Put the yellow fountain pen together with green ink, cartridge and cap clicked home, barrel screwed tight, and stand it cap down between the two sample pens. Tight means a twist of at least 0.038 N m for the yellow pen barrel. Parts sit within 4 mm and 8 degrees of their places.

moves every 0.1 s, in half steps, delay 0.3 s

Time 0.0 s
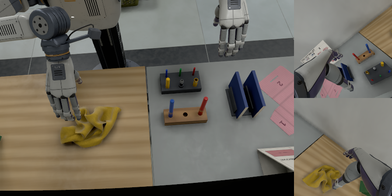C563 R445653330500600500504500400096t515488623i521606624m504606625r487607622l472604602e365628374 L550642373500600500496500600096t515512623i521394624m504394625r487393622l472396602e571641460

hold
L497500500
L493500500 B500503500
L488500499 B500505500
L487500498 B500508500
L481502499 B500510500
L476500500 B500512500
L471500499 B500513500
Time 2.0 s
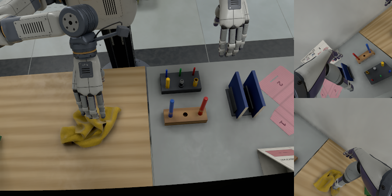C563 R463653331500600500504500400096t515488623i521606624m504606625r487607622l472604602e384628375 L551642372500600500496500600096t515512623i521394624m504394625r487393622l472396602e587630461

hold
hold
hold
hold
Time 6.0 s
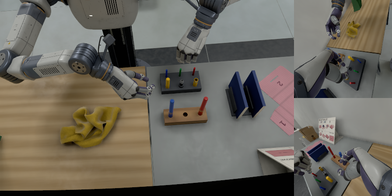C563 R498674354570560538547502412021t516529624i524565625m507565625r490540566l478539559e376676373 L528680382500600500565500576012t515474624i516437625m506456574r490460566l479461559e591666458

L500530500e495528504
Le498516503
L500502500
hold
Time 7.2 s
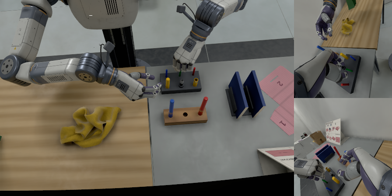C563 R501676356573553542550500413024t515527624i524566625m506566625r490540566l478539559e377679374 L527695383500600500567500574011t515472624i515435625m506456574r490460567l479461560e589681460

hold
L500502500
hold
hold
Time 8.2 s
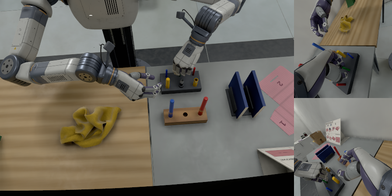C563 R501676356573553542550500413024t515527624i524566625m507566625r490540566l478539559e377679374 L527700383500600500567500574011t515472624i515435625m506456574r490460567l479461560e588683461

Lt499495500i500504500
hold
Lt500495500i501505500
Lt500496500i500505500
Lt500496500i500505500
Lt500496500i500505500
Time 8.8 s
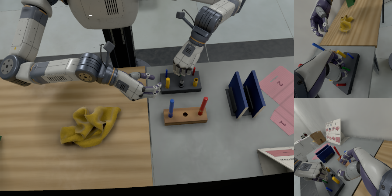C563 R501676356573553542550500413024t515527624i524566625m506566625r490540566l478539559e377679374 L527700383500600500567500574004t515467624i516439625m506456574r490460567l479461560e588683461

Lt500496500i501505500
Lt500498500
Lt501496498i501504498r500500499l500500499
Lt501493497i501507497m500500497r500500497l500500497
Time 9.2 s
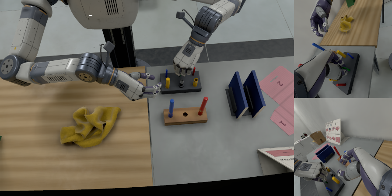C563 R501676356573553542550500413024t515527624i524566625m506566625r490540566l478539559e377679374 L527700383500600500567500574000t515463625i516444626m506456574r490460567l479461560e588683461

hold
Lt501493498i501507498m500500497r500500497l501500497
Lm500500497r500500497l501499497
Lm500500497r500500497
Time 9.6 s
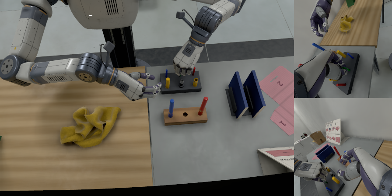C563 R501676356573553542550500413024t515527624i524566625m507566625r490540566l478539559e377679374 L527700383500600500567500574000t515463624i516445625m506456572r490460564l479461557e588683461

Lm500500497r500500497l500499498
R502502501
R513510509 L500492500m500500497r500499498l500499498
R529520518 L500486500
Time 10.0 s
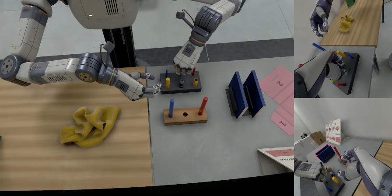C563 R501676356573553542550500413024t515527624i524566625m507566625r490540566l478539559e377679374 L527700383500600500567500574000t515463624i516445625m506456568r490460560l479460554e588683461

R540528523 L500478500
R542530524 L500474500m500500499r500499499
R542530524 L500460500
R540528523 L501448498
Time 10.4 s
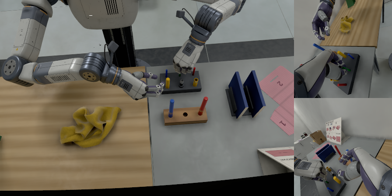C563 R505679358573553542550500413024t515527624i524566625m507566625r490540566l478539559e380681374 L527697383500600500567500574000t515463624i516445625m506456566r490459559l479459552e588682460

R540528523 L502440494
R540530523 L502442484
R538528522 L501458467498500503500
R531524519 L506476450495500507500
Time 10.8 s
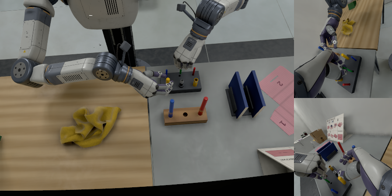C563 R513685363573553542550500413024t515527624i524566625m507566625r490540566l478539559e387685374 L527688383500600500567500574000t515463624i516445625m506456565r490459558l479459552e590673458

R518514513 L505492447495500507500e498390503
R507506505 L503500453495500504500e493412495
L501504471e495452494
R500500500 L499502487
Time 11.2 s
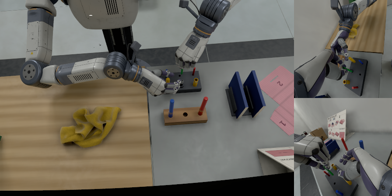C563 R520689367573553543550500413024t515527624i524566625m507566625r490540566l478539559e392688375 L528682375498600498567503574000t515463624i516445625m506456565r490459558l479459552e592650458

hold
hold
R500500500
R503502502t500505499i500499500m500498500 L500502500
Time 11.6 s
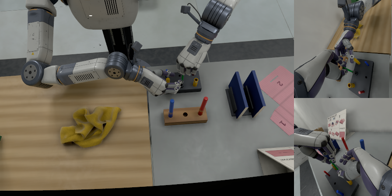C563 R520689367573553542550500413024t515527624i524566625m507566625r490540566l478539559e392688375 L528682371497600497567504574000t515463624i516445625m506456565r490459558l479459552e591644457

R513508506t501516495i499493498m499493497r500500498l501501499 L500504500
R521512512t500507498i500497499m500497499r500500499l501500500 L499506502
R524514512t501515495i499492498m500493497r500500498l500501498 L499508502
R524514512t500498502i500501501m500500501r500500501l500500501 L500510500
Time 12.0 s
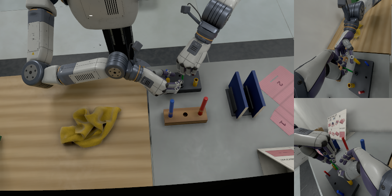C563 R521690367573553542550500413015t515533623i523564625m506563624r490540566l479539559e393688375 L528683371497600497567504574000t515463624i516445625m506456565r490459558l479459552e591644457

R521514512t501508498i499495499m500495499r500500498l500500499 L500508500
R515510510t499488504i501504502m500505503r500500501l500500501 L500506500
R508504506t499488503r500500501l500500501
Rt499486503r500500502
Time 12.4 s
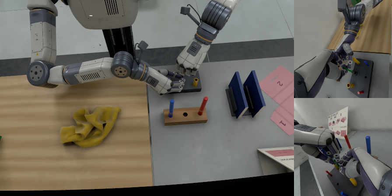C563 R525693370573553542550500413004t516541622i523560624m506559623r490540565l479539559e397690376 L528684371497600496567505574000t515463624i516445625m506456565r490459558l479459552e591645457

Rt500495501m500501500
Rt500499500
Rt500501500
Rt500506500i500494500m500495500
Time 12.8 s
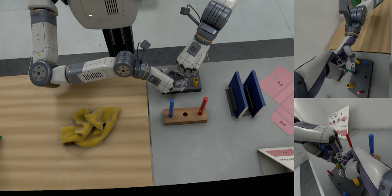C563 R526693371573553542550500413020t515528625i524563626m506564626r490540566l478539559e398691376 L528684371497600496567505574000t515463624i516445625m506456565r490459558l479459552e591645457

hold
Rt500506500i500493500m500495500
Rt500505500i500493500m500495500
Rt500505500i500493500m500495500
Rt500505500i500496499m500495500
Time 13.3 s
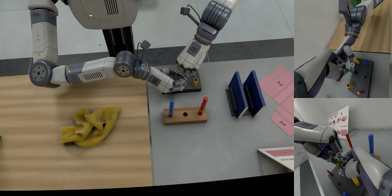C563 R526693370573553542550500413009t515534625i524557626m506559625r490540566l478539559e398691376 L528684371497600496567505574000t515463624i516445625m506456565r490459558l479459552e591645457

Rt500502499i499495498m500499499
Rt501507498i498494498m500498499r500500499l501500499
Rt501509497i498493498m500498498r500500497l501500497
hold
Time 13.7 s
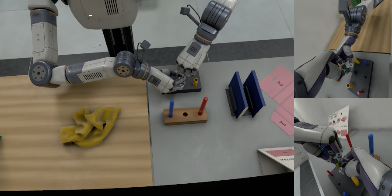C563 R526693370573553542550500413003t515537625i525554626m506554626r490540566l478539559e398691376 L527684371497600496567505574000t515462624i516445625m506456565r490459558l479459552e591645457

Rr500500497l501500497
Rr500500497
Rr500500497l500500498
hold
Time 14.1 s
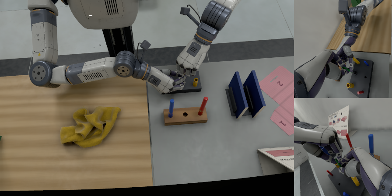C563 R526693370573553542550500413002t515538625i525553627m506554625r490540563l479539556e398691376 L527684371497600496567505574000t515463624i516445625m506456565r490459558l479459552e591645457

R500502500498500499500r500501497l500501498
R500500500494500501500
R502500501491500506500
R502500501488500506500r499501499l500501499
R502500501488500506500
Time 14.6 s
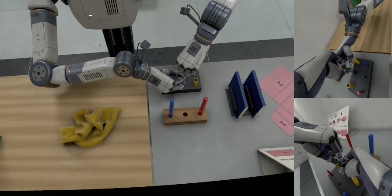C563 R526693370574553542550499413001t515538625i525554627m506554625r490541559l479540554e398691376 L527684371497600496567505574000t515463624i516445625m506456565r490459558l479459552e591645457

R502502501492500504500
hold
hold
hold
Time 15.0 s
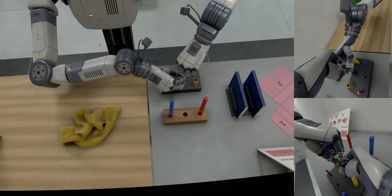C563 R526693370571559538550495414001t515538625i525554627m506554624r490542558l478541552e399689375 L527684371497600496567505574000t515463624i516445625m506456565r490459558l479459552e591645457

Lt501497499i501503499
Lt500501500i500501500
Lt500502500i500498500
Ri498492497m500500501r500501499 Lt500504500i499496500
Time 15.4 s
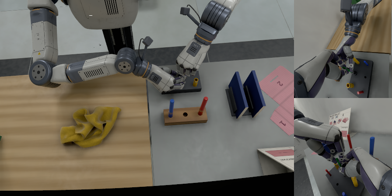C563 R526693370571560537550495414001t515538625i525554627m506554624r490542558l478541552e399689375 L527684371497600497567505574000t516463624i517445626m506456565r490459558l479459552e591645457

L501500498i499495500
Lt500502500
hold
Li500496500
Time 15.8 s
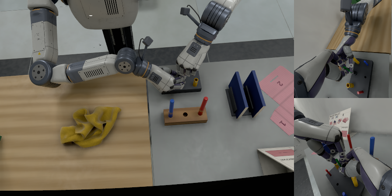C563 R526693371571560538550495414001t515538625i525552626m506554625r490542557l478541552e399689375 L527684371497600497567504574002t516467624i516443625m506456565r490459558l479459552e591645457

hold
L500498500i499496501
L500490500
L500478500i499497501
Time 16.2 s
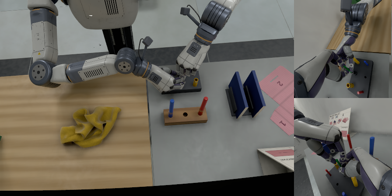C563 R526693370571560538550495414001t515537625i525552626m506554625r490542557l478541552e399689375 L528684371497600497567504574004t516467624i517441625m506456565r490459558l479459552e591645457

L503470500
Ri498495498m500499499 L505470503m500500502r500500502l500501502
L509478511i500501500m500502504r500502503l500500503
L513490516m500503505r500503504l500501503
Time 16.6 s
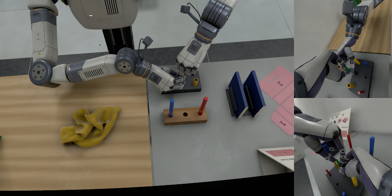C563 R526693371571560538550495414001t515537625i525552626m506554625r490542557l478541552e399689375 L528681371497600496567505574005t516467624i516438626m506456565r490459558l479459552e591643457

L511498515m500502504r500502503
Lm500500502l500500502
Lm500499502r500500502l500500502
hold
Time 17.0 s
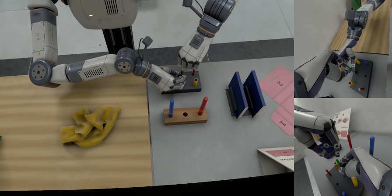C563 R526693371571560537550495414001t515538625i525552626m507554625r490542557l478541552e399689375 L529678374497600496567505574004t516467624i516438626m506459570r491461562l479460556e592651458

Lm500499502l500500502
Lr500499501
L499504502m500499502r500499502l501501502
L498506503
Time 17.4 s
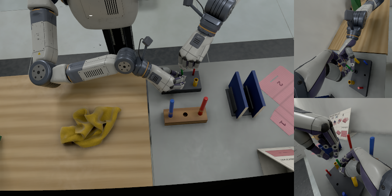C563 R526693371571560537550495414001t515538625i525552626m507554625r490542557l478541552e399689375 L529678374497600496567505574004t516467624i516439626m506458572r491461564l478460558e592651458

L498508503
L499508502
L503508500
R501504498 L507508497
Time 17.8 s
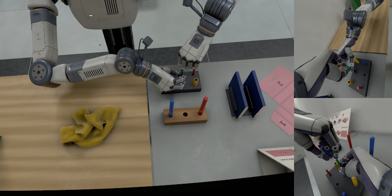C563 R526693371571560537550495414001t515538625i525553626m507554625r490542557l478541552e399689375 L529679374497600496567505574005t516467624i516439626m506457574r491460566l479461560e592653458

R504506498 L509512494t499501500
R504506498 L509514494
R504506498 L509516494i499498500
R502506497 L509516494
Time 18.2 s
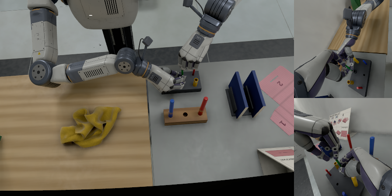C563 R526694371571560537550495414001t515538625i525553626m507554625r490542557l478541552e399689375 L530679374497600496567505574004t515468624i516440625m506457574r491460566l479461560e592655458

R502506497 L509520494i499496500
R502508497 L506522495i499495501
L504524498503500500500
R505504496 L504522498i498494502
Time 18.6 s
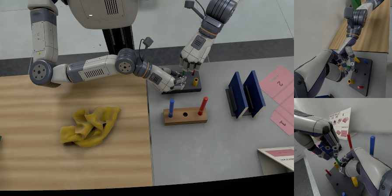C563 R527694370571560537550495414001t515538625i525554626m507554624r490542557l478541552e400689375 L531680373496600496567506574004t515468624i516442624m506457574r491460566l479461560e592657458

Rt501509497i498492498m500500501 L503520500i498494502
Li498493502
L503514500
L503506500i498491503
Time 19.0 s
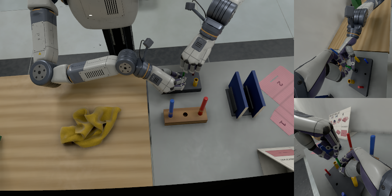C563 R527695370571560537550495414001t515538625i525554627m506554625r490542557l478541552e400689375 L531681373496600495567506574004t515468624i516441624m506457574r491460566l479461560e592659458

L503498500i498491503
L501492498i498492502
L500492500
Ri498494497m500498498 L500494500i500502499
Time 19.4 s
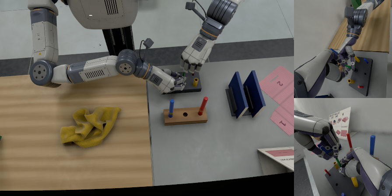C563 R527695370571560537550495413002t515537625i525553627m506554625r490542557l478541552e400689375 L531681373496600496567505574006t515468624i515437626m506457574r491460566l479461560e592657458

Li501505499
Li501505499
Rm500500501
R500496500i498496498m500499500 L496490502
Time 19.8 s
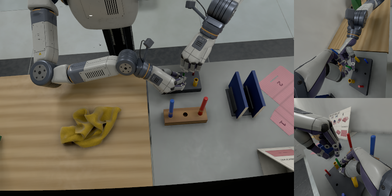C563 R527695370571560538550495414002t515536625i525552626m507553624r490542557l478541552e400689375 L531679373497600497567505574007t515468624i515436626m506457574r491460566l479461560e592654458

R500484500 L490472508
R500472500 L486458510
R500466500 L491454506
R500460500502500504500 L499452502
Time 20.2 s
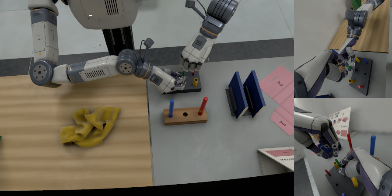C563 R527694370571560538550495413001t514535625i524551626m507552624r490542557l478541552e400689375 L531677374497600497567505574006t515468624i516438626m506457574r491460566l479461560e592652458

R503454500507500507500 L505446496
R510448497509500511500 L512444496
R520448499512500514500t503511497i500498499m499498499 L522446496
R535458503509500511500e546432491 L538458498
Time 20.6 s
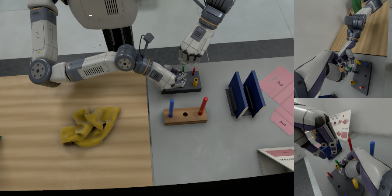C563 R527686370569561539550498413001t514536625i523550626m507553624r490542557l478541552e401683373 L530668374497600497567505574006t515468624i516438626m506457574r491460566l479461560e590642459

R551478504e546426493 L554480499
R557496503500500503500e541428497 L558500501
R552502502e538444502 L552508502
R534502500e525462503 L536508501
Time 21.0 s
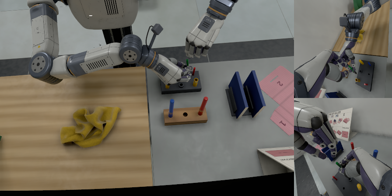C563 R533678370565563542550507414001t513536625i524550625m506553624r490542557l478541552e409670371 L536659374497600497567505574006t515468624i516438626m506457574r491460566l479461560e590640460

R516500499
hold
hold
hold
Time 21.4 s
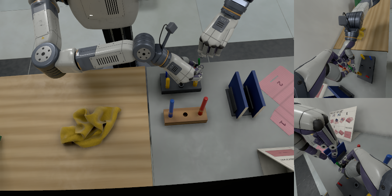C563 R541679371565563543550507414001t513536625i524550625m506553624r490542557l478541552e415662372 L544661374496600497567505574006t515468624i516438626m506457574r491460566l479461560e591649460

L502502501
Rt505511497i499500500m500497498
R500500500502500504500e500488500 L497504505
R500500500507500507500e507472500 L491504509
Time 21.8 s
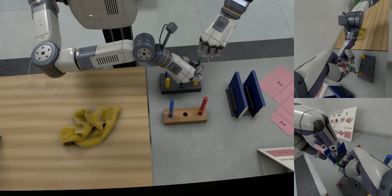C563 R541679370565563542550507414001t513536625i524550625m506553624r490542557l478541552e415662372 L544661374497600497567505574006t515468624i516438626m506457574r491460566l479461560e591649460

R503500500508500510500 L494504508
R503500500508500510500e508468503 L500502503
R501500498506500512500 L504500498
R501498498506500512500e514466505 L505500496
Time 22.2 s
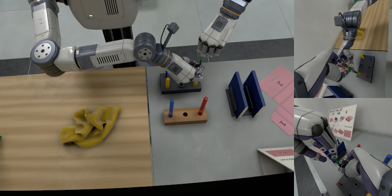C563 R541679370562564544549512414001t515536625i523552626m506553624r490542557l478541552e416658372 L543661375497600497567505574006t515468624i516438626m506457574r491460566l479461560e592652459

R500500500506500512500 L504500498
R502498501506500509500e511474505 L504500498
hold
R500500500
